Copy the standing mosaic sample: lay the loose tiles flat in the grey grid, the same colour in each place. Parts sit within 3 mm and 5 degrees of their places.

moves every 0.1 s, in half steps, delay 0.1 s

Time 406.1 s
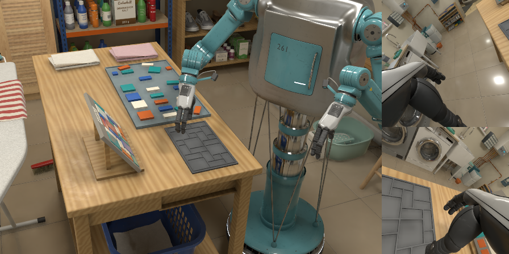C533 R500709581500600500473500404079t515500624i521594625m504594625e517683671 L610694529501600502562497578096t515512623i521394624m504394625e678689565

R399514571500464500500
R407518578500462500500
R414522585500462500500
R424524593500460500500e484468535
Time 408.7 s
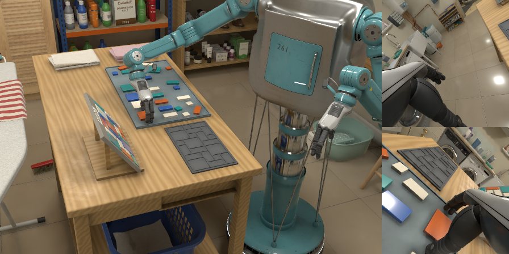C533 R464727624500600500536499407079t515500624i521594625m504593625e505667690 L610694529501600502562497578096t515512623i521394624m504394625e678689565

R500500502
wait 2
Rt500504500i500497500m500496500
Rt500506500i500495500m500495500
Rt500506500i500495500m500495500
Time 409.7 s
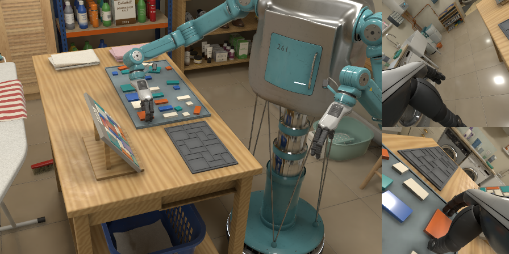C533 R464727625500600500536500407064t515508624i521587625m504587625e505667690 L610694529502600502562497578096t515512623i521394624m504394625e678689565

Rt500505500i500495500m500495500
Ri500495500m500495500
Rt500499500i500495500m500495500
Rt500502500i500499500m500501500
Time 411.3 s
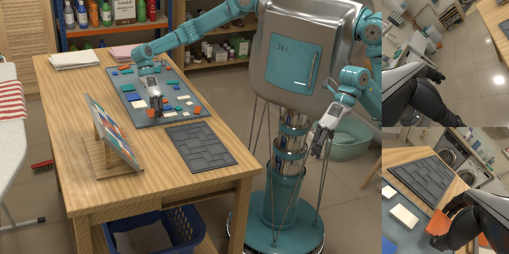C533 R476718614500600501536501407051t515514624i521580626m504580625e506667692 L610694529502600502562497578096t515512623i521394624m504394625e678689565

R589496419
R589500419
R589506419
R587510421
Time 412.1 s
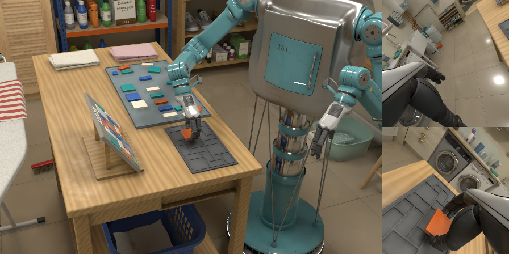C533 R510721583500600501536501407051t516514624i521580626m504580625e512679675 L610694529502600502562497578096t515512623i521394624m504394625e678689565

R512514488
hold
hold
hold
R498504502495498505500
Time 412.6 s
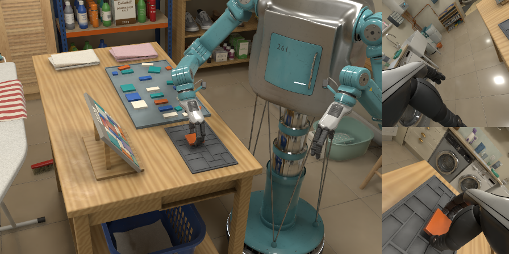C533 R512723581500600500536500407051t516513624i521580626m504580625e514681672 L610694529502600502562497578096t515512623i521394624m504394625e678689565

R497510505492496510500
R499514504493498507500
R500514502t500508499i499495499m500497499
R500512500t500503500i500498500m500499500
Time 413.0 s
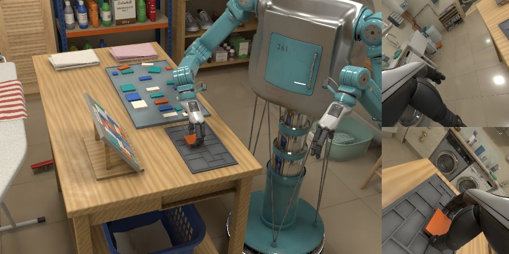C533 R512725581496600496538498407051t516513624i521580626m504580625e515681674 L610694529501600502562497578096t515512623i521394624m504394625e678689565

Rt500499500i500501500m500501500
R500504500t500499500i500502500m500502500
Rt500498500i500502500m500502500
Rt500497500i500502500m500502500
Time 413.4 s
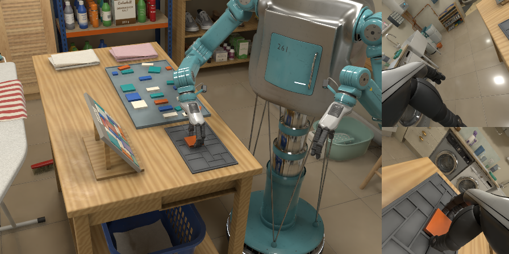C533 R512726581496600496538498407054t516512624i521582626m504582625e515682674 L610694529501600502562497578096t515512623i521394624m504394625e678689565

R498502502t500496500i500503500m500503500
R498490502t500495500
R498478502t500495500i500502500m500502500
R490472510500508500500t500496500i500504500m500504500
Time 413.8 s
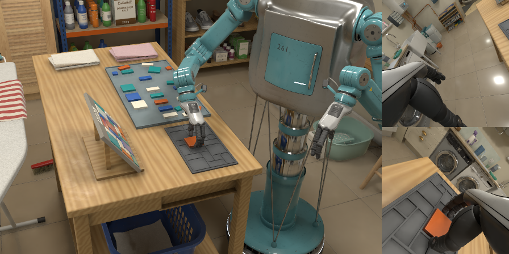C533 R512726582496600496538498407060t516509624i521584626m504584625e515682674 L610694529502600502562497578096t515512623i521394624m504394625e678689565

R480474522500518500500t499498500i500503500m500503500
R464480539500528498500
R451482554500538498500e507492558
R442486563500546498500
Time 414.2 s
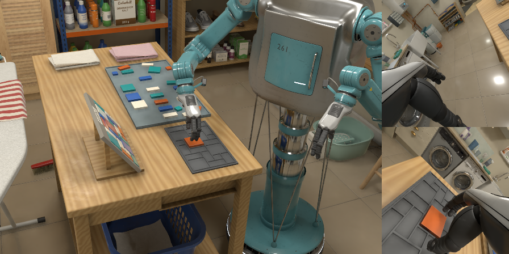C533 R507720586495600496526498404067t516506624i521588626m504588625e514680680 L610694529501600502562497578096t515512623i521394624m504394625e678689565

R439488568500550498500
R436490571500552498500
R434494571500552498500
R434496571502552498500
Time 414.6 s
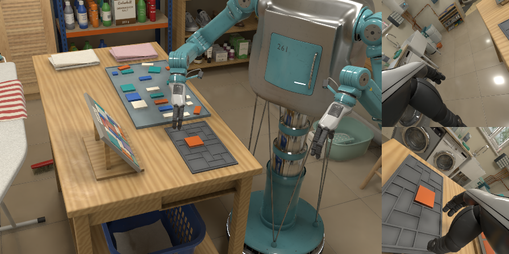C533 R495718600496600497491497400067t515506624i521588626m504588625e517677694 L610694529501600502562497578096t515512623i521394624m504394625e678689565

R436496571502552498500e528498540
R436498571502552500500
R436500571500552500500
R436502571500552498500
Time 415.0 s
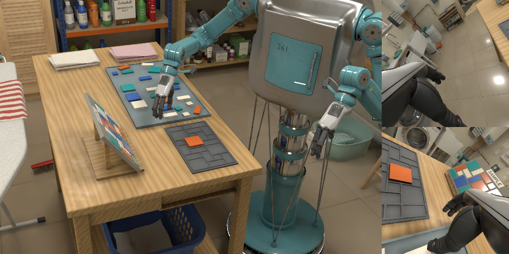C533 R481717615497600499454498411067t515506624i521588626m504588625e522676703 L610694529501600502562497578096t515512623i521394624m504394625e678689565

R436504571502552498500
R434506571502552498500
R436510571502552500500
R444512563502546500500
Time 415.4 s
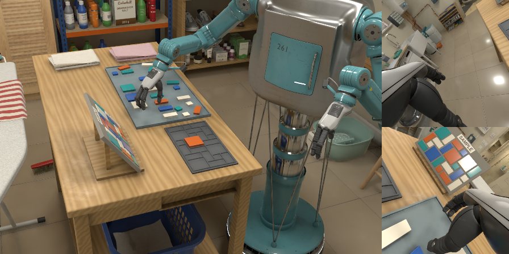C533 R467717630499600499424499435067t515506624i521588626m504588625e526677706 L610694529501600502562497578096t515512623i521394624m504394625e678689565

R452512551502540500500
R462514539500530500500
R474516527500520500500
R488512512
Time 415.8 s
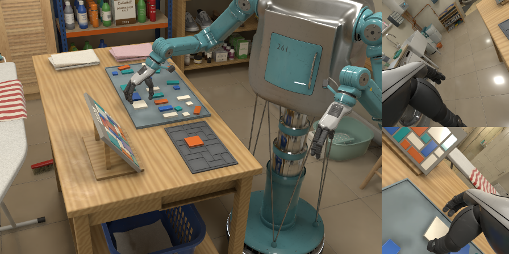C533 R456720642500600500409500460067t515506624i521588626m504588625e528679705 L610694529501600502562497578096t515512623i521394624m504394625e678689565

R496504503
hold
R502500500500500500500
hold
R500512500
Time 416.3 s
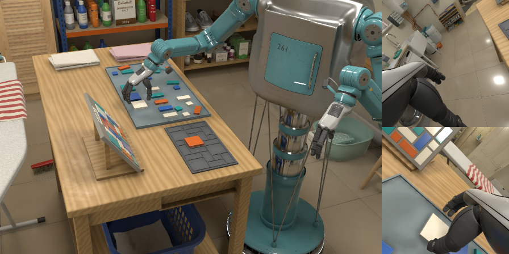C533 R455721644500600500407500463067t515506624i521588626m504588625e529680704 L610694529502600502562497578096t515512623i521394624m504394625e678689565

R500530502
R502534502t500506500i500496500m500495500
R502520502
Ri500496500m500495500
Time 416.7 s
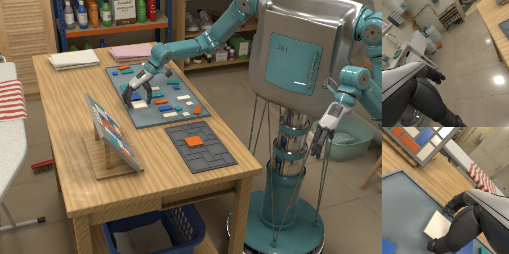C533 R455726644500600500407500463065t515507624i521587626m504587625e530681704 L610694529502600502562497578096t515512623i521394624m504394625e678689565

Rt500504500i500496500m500495500
Rt500504500i500496500m500495500
Rt500499500i500495500m500495500
Ri500495500m500500499
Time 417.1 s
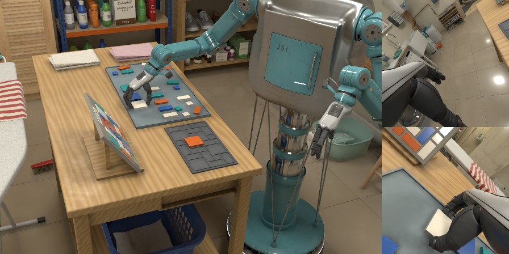C533 R455727644500600500407500463054t516512624i521581626m504581626e530681704 L610694529502600502562497578096t515512623i521394624m504394625e678689565

Rt500502500i500499500m500499500
Rt500508500i500499500m500499500
Rt500513499i500497499m500497499
R500492500i500495499m500496499
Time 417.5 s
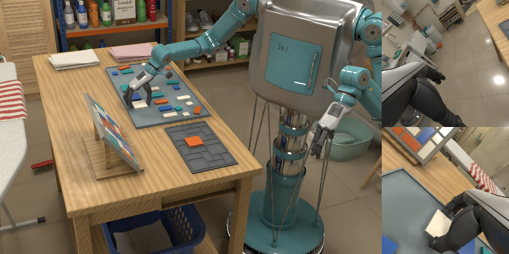C533 R455727644500600500407500463053t515511624i521580626m504580625e530681704 L610694529502600502562497578096t515512623i521394624m504394625e678689565

R500478500t500511499i500493499m500495499
R500468490m500494499
R503466473
R509472448
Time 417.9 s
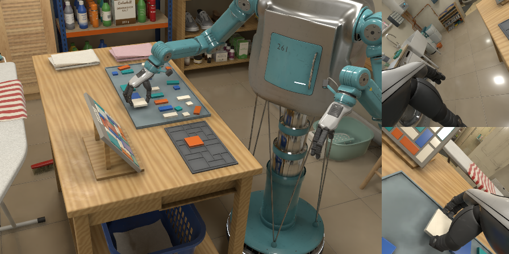C533 R455722643500600500407500463051t515513624i521579625m504580625e529680703 L610694529502600502562497578096t515512623i521394624m504394625e678689565

R517476418
R532482397
R549486387
R567492390
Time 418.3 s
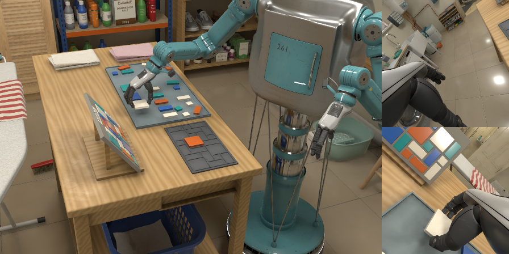C533 R459718628500600500407500463051t515513624i521579625m504579625e525683694 L610694529502600502562497578096t515512623i521394624m504394625e678689565

R581498396
R591504406
R600510415
R601514429
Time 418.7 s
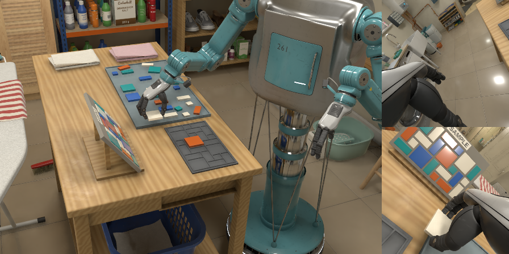C533 R475717606500600500407500463051t515513624i521579625m504579625e529689678 L610694529502600502562497578096t515512623i521394624m504394625e678689565

R591516443
R574520458e532514474
R552522474
R530520486
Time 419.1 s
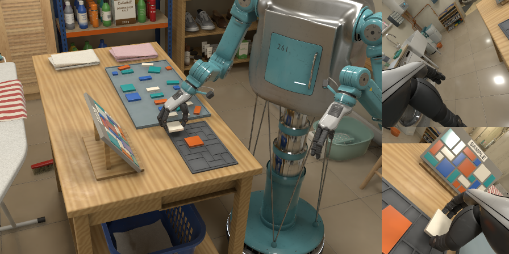C533 R494721593499600500407499463051t515513624i521579625m504579625e537694670 L610694529502600502562497578096t515512623i521394624m504394625e678689565

R513510494500500498500
hold
hold
hold
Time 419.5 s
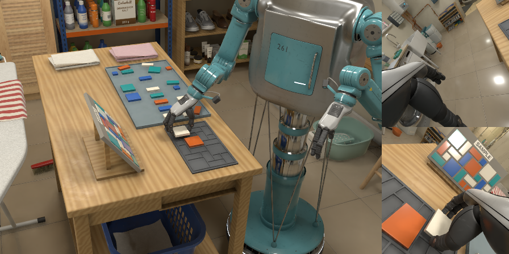C533 R498723591500600500407500463051t515513624i521579625m504579625e539695669 L610694529502600502562497578096t515512623i521394624m504394625e678689565

R498506502504500499500
R499512504506500499500
R498514502
R500514502t501508499i500495499m500496499
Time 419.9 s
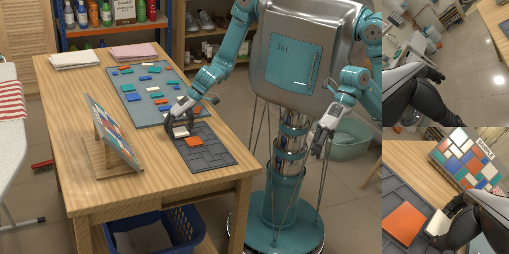C533 R498725592501600502407502463051t515513624i521579625m504579625e539695668 L610694529502600502562497578096t515512623i521394624m504394625e678689565

R500512500t500503500i500498500m500499500
Rt500499500i500501500m500501500
R500502500t500499500i500502500m500502500
Rt500498500i500502500m500502500
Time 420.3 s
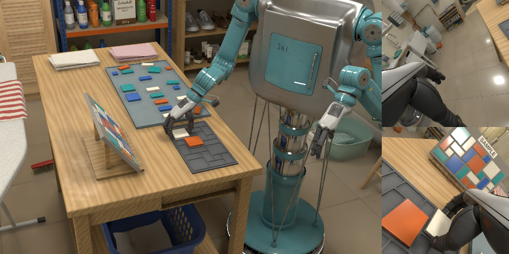C533 R498727592501600502407502463054t515511624i521580625m504581625e540695669 L610694529501600502562497578096t515512623i521394624m504394625e678689565

Rt500498500i500502500m500502500
R500500500t500496500i500503500m500503500
R500488500t500496500
R498474502500498500500t500496500i500502500m500502500
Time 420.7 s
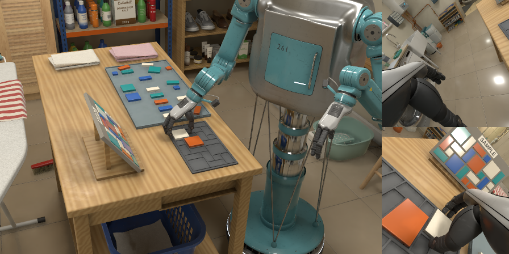C533 R498726592501600503407502463059t515509624i521583625m504584625e540695669 L610694529502600502562497578096t515512623i521394624m504394625e678689565

R485470509500492500500t500497500i500504500m500504500
R469476520500484500500
R447480534500474500500t500499500
R433484547500464498500
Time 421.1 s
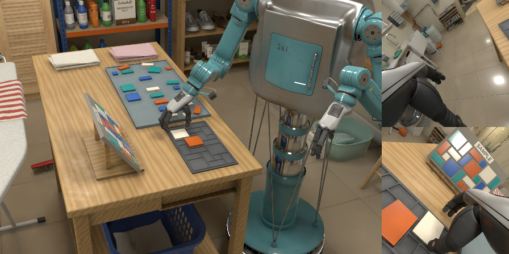C533 R494721594501600503410502456066t515506624i521587625m504587625e536694671 L610694529501600502562497578096t515512623i521394624m504394625e678689565

R423486559500456498500
R419488566498452500500
R422490571498450500500
R426492575498448498500
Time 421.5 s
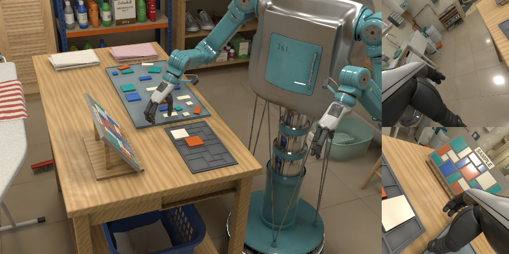C533 R477718607500600503429502429067t515506624i521587625m504588625e524685686 L610694529501600502562497578096t515512623i521394624m504394625e678689565

R431494576500448498500
R435494577500448498500
R441496580498448498500
R448500583498448498500
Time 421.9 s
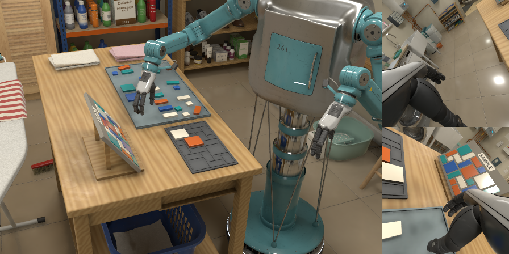C533 R463717624500600503461502408067t515506624i521588625m504588625e514670701 L610694529501600502562497578096t515512623i521394624m504394625e678689565

R453502586498448500500
R457502587498446500500
R464504590500446500500
R471508589500448500500
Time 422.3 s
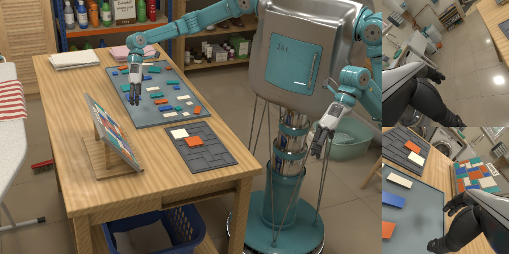C533 R453717642500600501498501400067t515506624i521588625m504588625e509661705 L610694529501600502562497578096t515512623i521394624m504394625e678689565

R478510581500452500500
R484512570500458500500
R491516552502470500500
R497518537502480500500
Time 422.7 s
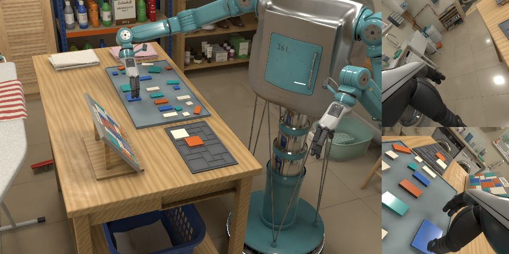C533 R448719658499600499530499404067t515506624i521588625m504588625e504658701 L610694529501600502562497578096t515512623i521394624m504394625e678689565

R499512518502488500500
hold
R500502500
hold
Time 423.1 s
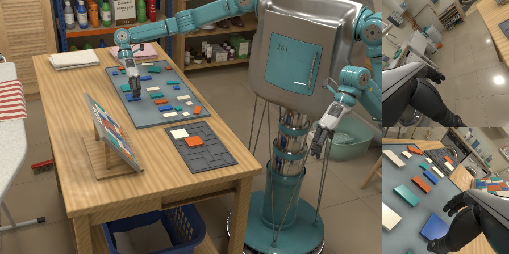C533 R448721662500600500536500407067t515506624i521588625m504588625e502658698 L610694529502600502562497578096t515512623i521394624m504394625e678689565

hold
R500520500
R502536500t500503500i500496500m500497500
R502530498t500505500i500494500m500495500
R500512498t500505500m500495500
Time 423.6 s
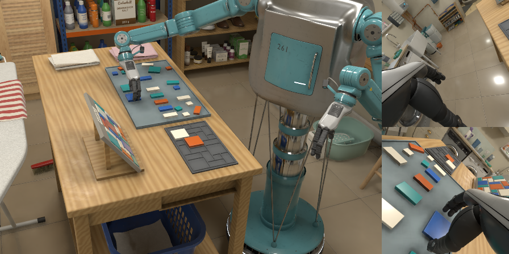C533 R449726662500600500536500407064t515507624i521585625m504586625e502660695 L610694529502600502562497578096t515512623i521394624m504394625e678689565

Rt500504500i500495500m500495500
Rt500504500i500495500m500495500
Rt500504500i500495500m500495500
Rt500499500i499500500m500495500
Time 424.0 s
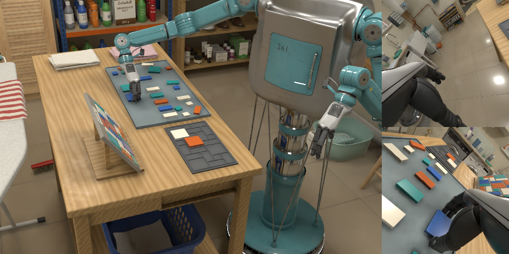C533 R448727662500600500536500407054t515511624i521580625m504581625e502660695 L610694529501600502562497578096t515512623i521394624m504394625e678689565

Rt500503500i500499500m501500500
Rt500508500i500496500m500499500
Rt500513499i500494499m500499499
R500498500t500511499m500497499
R500486500t501511499i500492499m500495499
R502472498
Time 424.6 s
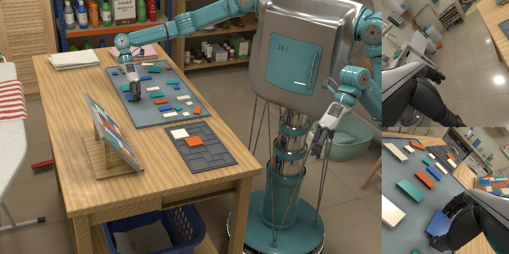C533 R448727662500600500536500407052t515513625i521579625m504580625e502660695 L610694529502600502562497578096t515512623i521394624m504394625e678689565

R512468488
R526472473
R546478451
R563482434
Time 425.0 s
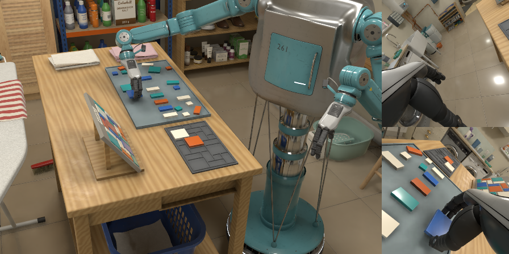C533 R451721659499600500536500407051t515512625i521578625m504579625e504659700 L610694529502600502562497578096t515512623i521394624m504394625e678689565

R579486419500500498500
R583488412
R587492407
R587494407
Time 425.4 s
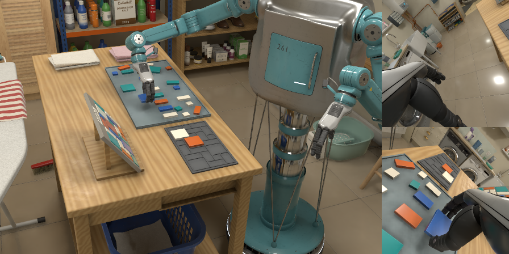C533 R466718643500600501536501407051t515512625i521578625m504579625e509661706 L610694529502600502562497578096t515512623i521394624m504394625e678689565

R587496407
R587496407
R587498407
R587500409
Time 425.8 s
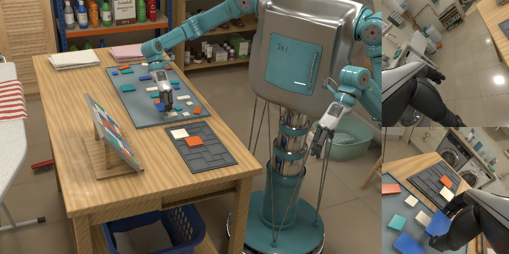C533 R485717623500600501536501407051t515512625i521578625m504579625e511666703 L610694529502600502562497578096t515512623i521394624m504394625e678689565

R587500409
R585502407
R585504407
R587506409
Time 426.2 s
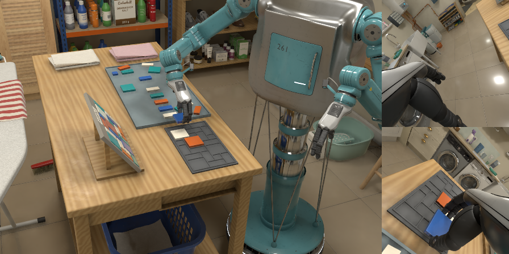C533 R505717601500600501536501407051t515512625i521578625m504579625e513676688 L610694529502600502562497578096t515512623i521394624m504394625e678689565

R587508409e532548419
R585510411
R575512419
R563514432
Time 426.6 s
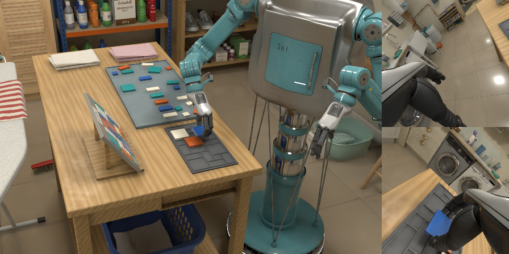C533 R521719584500600501536501407051t515512625i521578625m504579625e518684675 L610694529502600502562497578096t515512623i521394624m504394625e678689565

R546518451
R533518468
R516512485
R505504495
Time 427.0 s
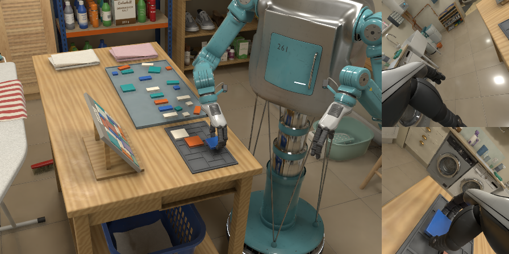C533 R532723573500600501536501407051t516512625i522578625m504579625e523687664 L610694529502600502562497578096t515512623i521394624m504394625e678689565

hold
hold
R500506502497500507500
R502512502494500511500
